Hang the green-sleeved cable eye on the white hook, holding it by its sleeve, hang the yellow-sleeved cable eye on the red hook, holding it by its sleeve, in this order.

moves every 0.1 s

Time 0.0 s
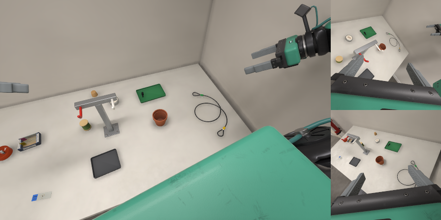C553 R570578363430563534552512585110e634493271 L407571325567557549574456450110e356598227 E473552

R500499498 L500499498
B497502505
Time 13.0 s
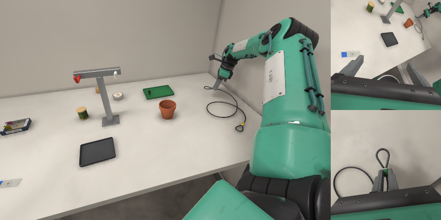C537 R568605450474596508528500596011e579524358 L386577294552557564585456470110e361603186 E458537

R494444492503507504500e508466481
R494441491504509505500e509465478
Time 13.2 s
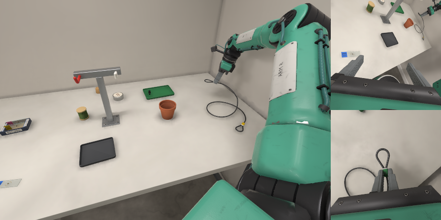C537 R567593448471595512534498594011e582516353 L386577294552557564585456470110e361603186 E458537

R494441490504509505500e507466477
R493441491503509505500e504468478
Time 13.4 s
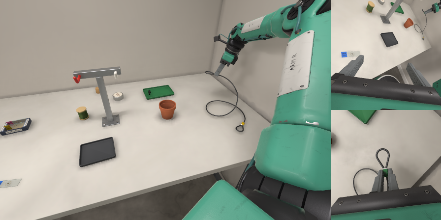C537 R565581446468593517540497592011e584508348 L386577294552557564585456470110e361603187 E458537

R493442491503509505500e502470478
R492441492504509505500e500472478
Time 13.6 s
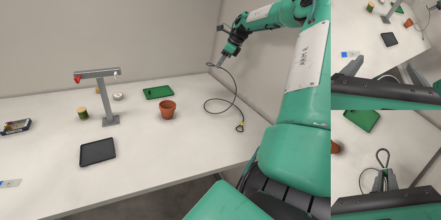C537 R564570445466592521546497589011e584502343 L386577294552557564585456470110e361603186 E458537

R492441491504509505500e499474478
R493441491504509505500e497475479
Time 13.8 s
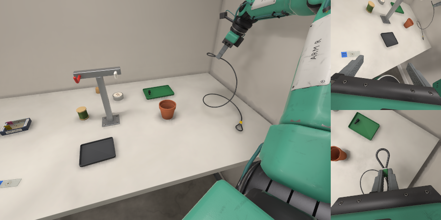C537 R563557443465590526552496585011e585496338 L386577294552557564585456470110e361603187 E458537

R493441491504509505500
R492441492504509505500e500481480
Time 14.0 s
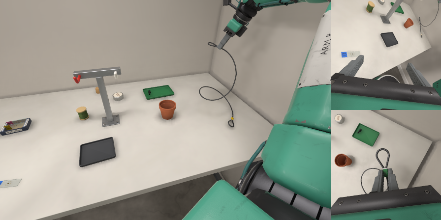C537 R561545442463588531558495581011e584491333 L386577294552557564585456470110e361603187 E458537

R492441492503509505500e508489482
R492441491503509505500e513494484
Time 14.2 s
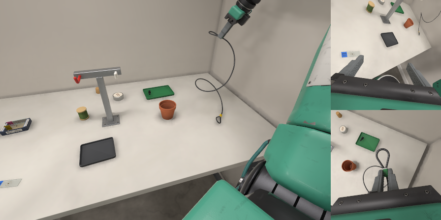C537 R560533440462586535563496577011e586488329 L386577294552557564584456470110e361604187 E458537

R492442490504509505500e514497485
R488444487504509505500e513497484
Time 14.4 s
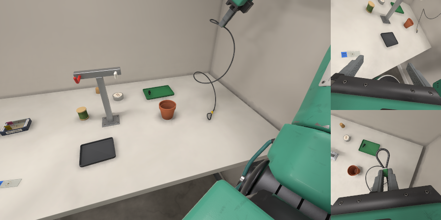C537 R558521438462583540568496573011e589487325 L386577294552557564585456470110e361603187 E458537

R483446483504509505500e512497484
R478451477504509505500e513496482
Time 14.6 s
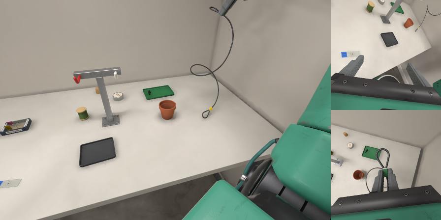C537 R554511435462581545573496568011e592486322 L386577294552557564585456470110e361603187 E458537

R473457471504509505500e514497480
R468465466504508505500e515498479
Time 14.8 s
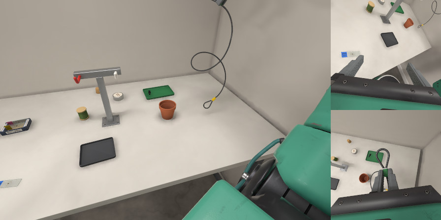C537 R548502428462578550578497563011e595485317 L386577294552557564585456470110e361603187 E458537

R465473463504508505500e515500481
R462482461503508505500e515502483
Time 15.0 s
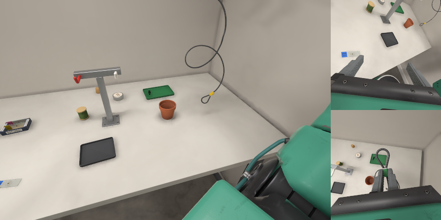C537 R541498421463575555581498558011e599485312 L386577294552557564585456470110e361603187 E458537

R461488460503508505500e514504487
R461494459502505504500e513506493
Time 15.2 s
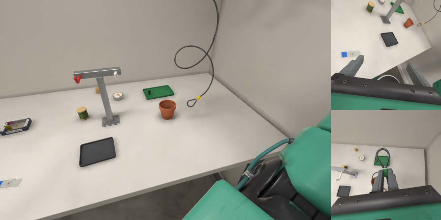C537 R532496412464573558584499554011e602486309 L386577294552557564585456470110e361603187 E458537

R461497457501503502500e510508500
R460498457e507509506
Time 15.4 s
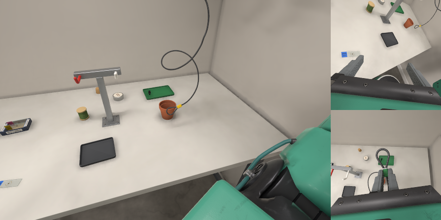C537 R524496403464572559585500552011e604487308 L386577294552557564585456470110e361603187 E458537

R461498457e501504505
R461499457e496498502
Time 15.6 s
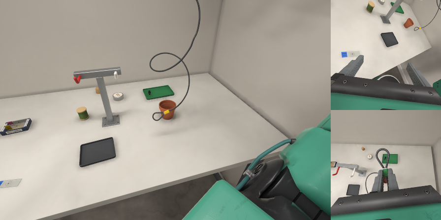C537 R516496395464572559585500552011e605488309 L386577294552557564585456470110e361603187 E458537

R461499456e492495502
R460498455500500501500e490495505
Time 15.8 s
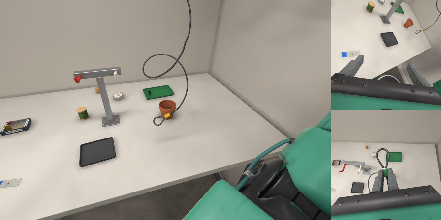C537 R508496386464572559585499552011e604487309 L386577294552557564585456470110e361603187 E458537

R460499457e488494508
R460503458e485492509
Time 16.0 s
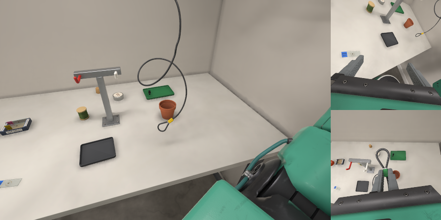C537 R499496377464572560586500552011e602486310 L386577294552557564585456470110e361603187 E458537

R460507460e482493514
R459514463e479496519
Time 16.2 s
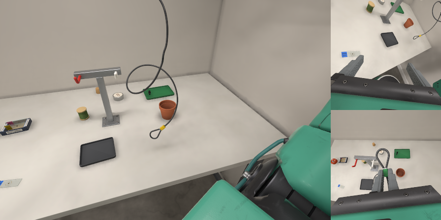C537 R491498369464572560586500552011e598485312 L386577294552557564585456470110e361604187 E458537

R459522469e476496522
R461532477e475496520
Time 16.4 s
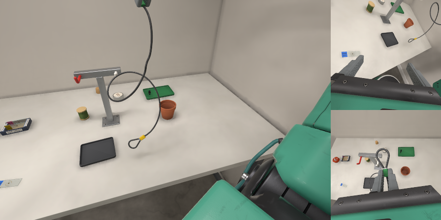C537 R482504363464572560585500552011e594484316 L386577294552557564585456470110e361604187 E458537

R464539484e475498522
R470546492e476503525
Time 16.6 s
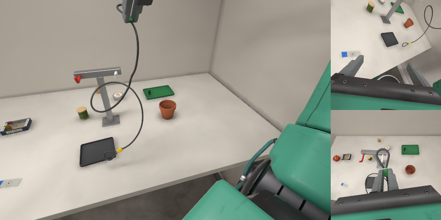C537 R475512360464572560585500552011e589483320 L386577294552557564585456470110e361603187 E458537

R475550500e478504525
R480552507e479511529
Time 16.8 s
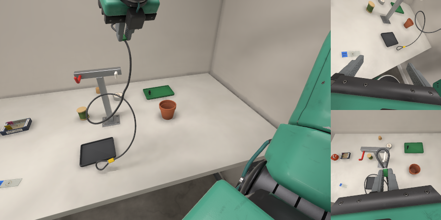C537 R470523361464572559585500552011e584484325 L386577294552557564585456470110e361604187 E458537

R483551510e480512528
R486547511e481509522
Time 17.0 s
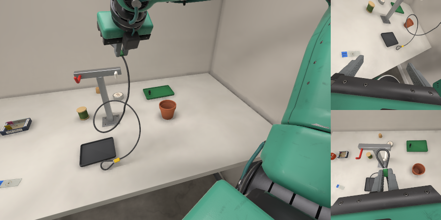C537 R466534363464572559585500552011e580486331 L386577294552557564585456470110e361603187 E458537

R488542510e481506518
R490535507e484513522
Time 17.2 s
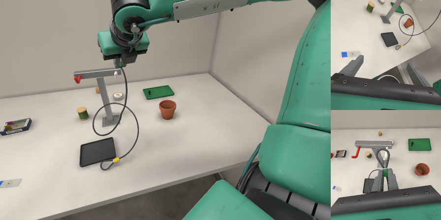C537 R464543365464572559585500552011e577488335 L386577294552557564585456470110e361604187 E458537

R492530507e486516522
R494524506e488511516
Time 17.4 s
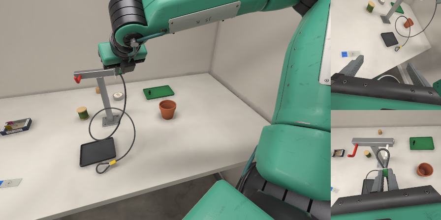C537 R462549367464572559585500553011e574491339 L386577294552557564585456470110e361603187 E458537

R496516504e490505509
R498507501
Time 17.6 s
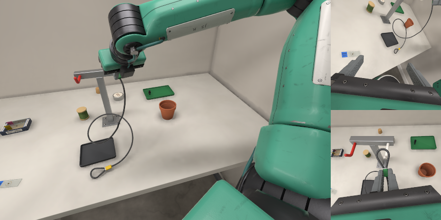C537 R461552368464572559585500553011e572492341 L386577294552557564585456470110e361603186 E458537

R500502499
hold
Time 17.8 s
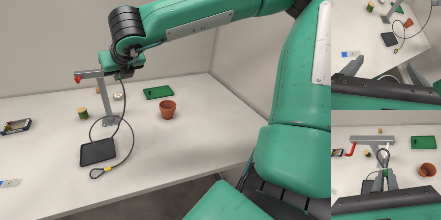C537 R461552368463572559585500553011e572492341 L386577294552557564585456470110e361604187 E458537

hold
hold
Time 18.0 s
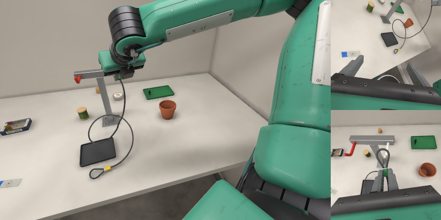C537 R461552368463572559585500553011e572492341 L386577294552557564585456470110e361604187 E458537

hold
R501499500
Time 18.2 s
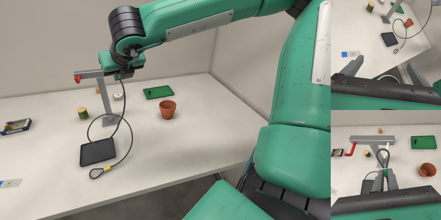C537 R461552368463572559585500553011e572492341 L386577294552557564585456470110e361604187 E458537

R502499500
hold
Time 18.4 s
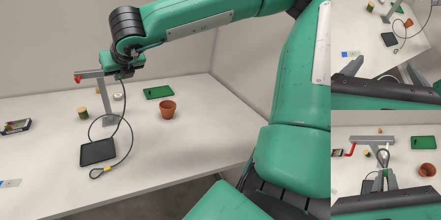C537 R461552368463572559585500553011e572492342 L386577294552557564585456470110e361604187 E458537

hold
hold
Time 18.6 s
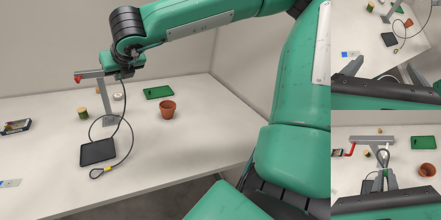C537 R461552368463572559585500553011e572492341 L386577294552557564585456470110e361604187 E458537

R500500499
R499505501
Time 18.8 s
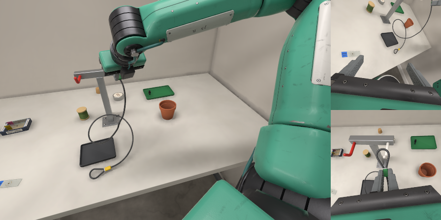C537 R461553368463572559585500553011e572492342 L386577294552557564585456470110e361604187 E458537

R498511504501500500500
R497517508502500501500
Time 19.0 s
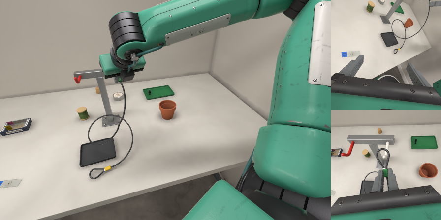C537 R460555369463572559585500553011e571493342 L386577294552557564585456470110e361604187 E458537

R497521511502500502500
R497521513504500503500
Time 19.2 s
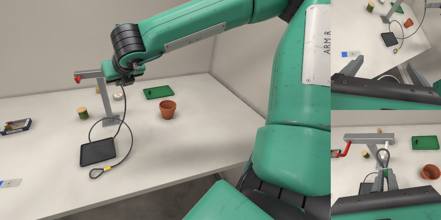C537 R459560372462570560585501552011e570494344 L386577294552557564585456470110e361603187 E458537

R496518514507500504500
R496515516508500504500
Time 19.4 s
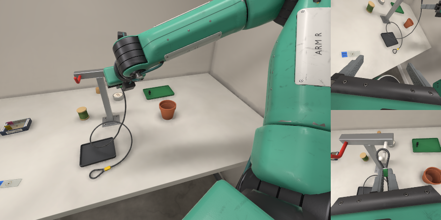C537 R458564375460566564585500552011e568496346 L386577294552557564585456470110e361603187 E458537

R495512517507500504500
R496508516505500504500
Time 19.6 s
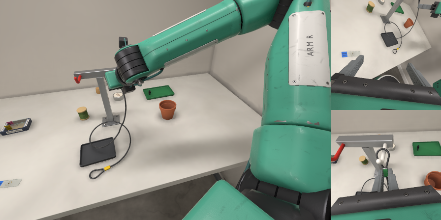C537 R457566379459562567585500553012e567498348 L386577294552557564585456470110e361603187 E458537

R498505512504500503500
R500503506
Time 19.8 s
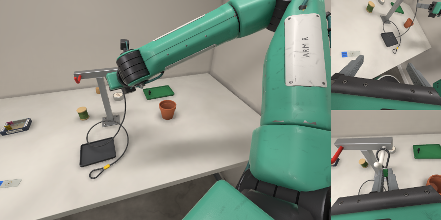C537 R456567381457558569585500553011e566499349 L386577294552557564585456470110e361603187 E458537

hold
hold
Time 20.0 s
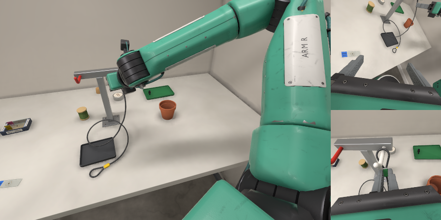C537 R456567381457558569585500553011e566500350 L386577294552557564585456470110e361604187 E458537

hold
hold
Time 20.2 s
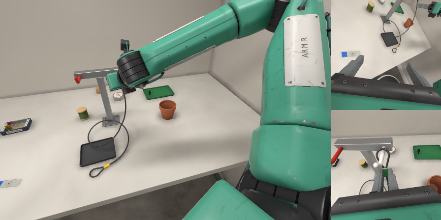C537 R456567381457558569585500553011e566500350 L386577294552557564585456470110e361604187 E458537

hold
hold
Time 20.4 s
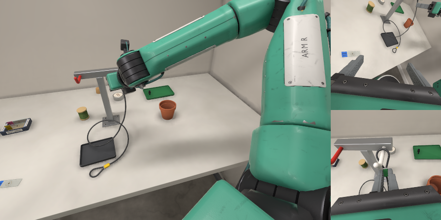C537 R456567381457558569585500553011e566500350 L386577294552557564585456470110e361604187 E458537

hold
R501501499499500500540 L504500502498497499460
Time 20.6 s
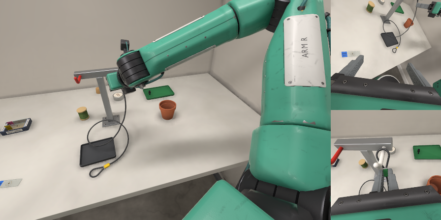C537 R456567381457558569585500553011e566500350 L386577294552557564585455471110e361604187 E458537

R501500498500500500540 L507501504496494497460
R505495493500500499540 L510502506494491496460
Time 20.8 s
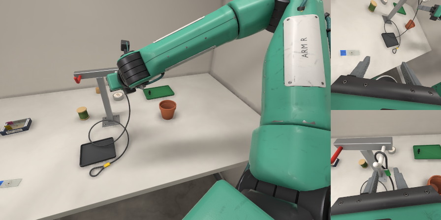C537 R457567381457558569585500553049e566500350 L388578295550558564585452477068e361603187 E458537

R510488487499500499532 L512503507493489495460
R520483482 L515504508492487494470
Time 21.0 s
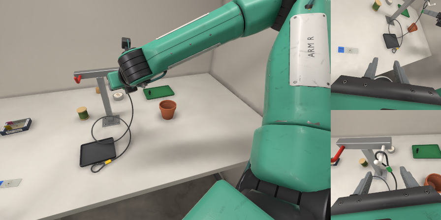C537 R459565378457559569585500553070e568499348 L390579297547560565584448487031e361603188 E458537

R529483481498500499500 L517504509491486493500
R542488487495501497500 L517504510490485493500
